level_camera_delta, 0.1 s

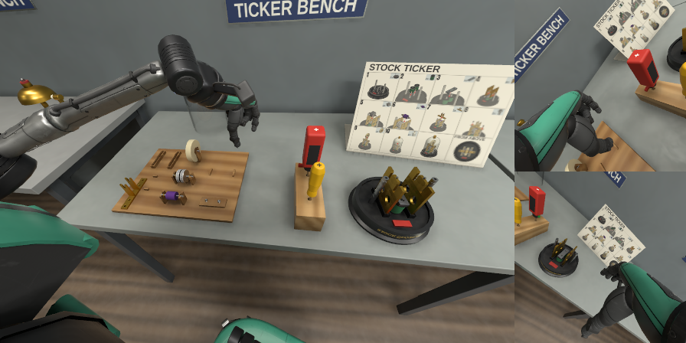R 473 185 97, 0 100 0, 6 0 100, 96, tips 15 -12 123, 21 106 124, 4 106 125, -13 107 122, -28 104 102. L -44 273 398, 1 100 8, -57 7 -82, 35, tips 15 -13 124, 15 -81 126, 6 -44 74, -10 -40 66, -21 -39 59. Base. Head 24 38. Camera 1283, -4 71 70, 100 6 0

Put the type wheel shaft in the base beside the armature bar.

R500500500500500500500t500500500i500500500m500500500 L445515509501486497499t500500500i500500500m500500500r500499499l501500500 B500500500
